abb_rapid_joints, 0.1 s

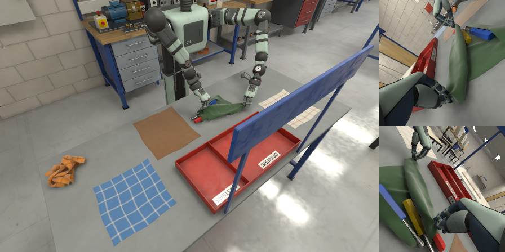R joints 128 25 20 128 15 33 -26, 451 -165 74, 0 0 -100, 97 25 0, 0, tips 11 39 104, 18 43 106, 2 38 104, -11 39 102. L joints 104 25 36 88 -1 -10 -82, 544 79 33, 4 -8 -100, -44 89 -9, 0, tips 13 -36 105, 16 -46 106, 2 -38 106, -10 -39 103. Torso joints 783. Base. Camera 1077 -709 770, -57 40 -72, 59 81 -1
T_ROB_R: MoveAbsJ [127.6,24.9,20.1,128.3,15.4,32.7,-26.5], vmax, fine, tool0;
T_ROB_R: g_MoveTo 0.0;
T_ROB_R: Set_thumb [10.7,39.3,103.7];
T_ROB_R: Set_index [18.2,43.4,105.9];
T_ROB_R: Set_middle [2.4,37.9,104.4];
T_ROB_R: Set_ring [-10.8,38.6,102.1];
T_ROB_L: MoveAbsJ [103.6,25.5,35.7,88.4,-1.2,-10.1,-81.6], vmax, fine, tool0;
T_ROB_L: g_MoveTo 0.0;
T_ROB_L: Set_thumb [12.6,-35.7,104.6];
T_ROB_L: Set_index [16.2,-45.8,105.8];
T_ROB_L: Set_middle [2.1,-38.2,105.8];
T_ROB_L: Set_ring [-10.4,-38.7,102.5];
Set_torso [783.3];
Set_base [0.0,0.0,0.0];

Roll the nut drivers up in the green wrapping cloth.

T_ROB_R: MoveAbsJ [126.9,25.2,19.8,126.1,14.4,31.2,-28.0], vmax, fine, tool0;
T_ROB_R: Set_thumb [16.6,65.2,89.0];
T_ROB_R: Set_index [15.7,23.3,96.2];
T_ROB_R: Set_middle [4.7,31.6,100.8];
T_ROB_R: Set_ring [-10.8,38.5,102.1];
T_ROB_L: MoveAbsJ [102.4,24.6,35.9,86.2,-1.6,-10.9,-81.4], vmax, fine, tool0;
T_ROB_L: g_MoveTo 0.6;
T_ROB_L: Set_thumb [16.1,-63.6,89.5];
T_ROB_L: Set_index [16.6,-28.1,98.0];
T_ROB_L: Set_middle [4.9,-30.1,100.9];
